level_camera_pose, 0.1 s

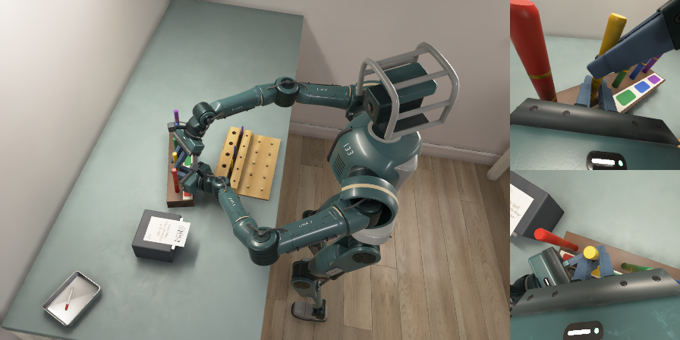R -195 1099 853, -46 82 -34, -60 0 80, 15. L -198 1146 854, -80 29 53, 55 0 83, 14. Base. Camera 1219, 6 80 60, 100 -7 0
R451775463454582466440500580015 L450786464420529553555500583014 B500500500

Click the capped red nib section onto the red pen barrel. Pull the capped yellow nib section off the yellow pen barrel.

R451774463454582466440500580000 L450787464420529553555500583000
